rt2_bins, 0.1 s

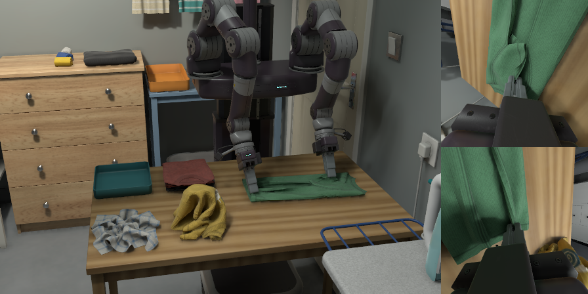R 380 -86 25, 54 11 -84, 84 -3 54, 4. L 342 195 35, 56 0 -83, -83 0 -56, 4. Base. Camera 1830 -455 792, -91 16 -38, 18 98 -1

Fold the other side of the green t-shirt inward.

0 128 128 128 128 127 128 255 128 128 126 128 127 128 239 128 128 128
